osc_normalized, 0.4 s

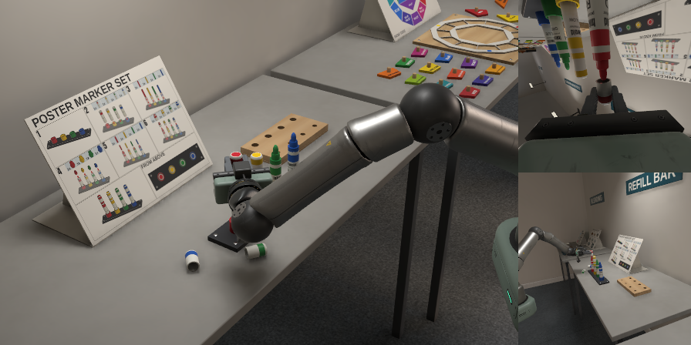R 683 -54 961, 23 -97 -1, 97 23 -1, 25. Base. Camera 529 1259 1712, 7 -86 -51, -100 -7 -1

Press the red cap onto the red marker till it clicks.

[-0.001, 0.000, -0.131, 0.000, 0.000, 0.000, 0.99, 0.000, 0.000, 0.000]
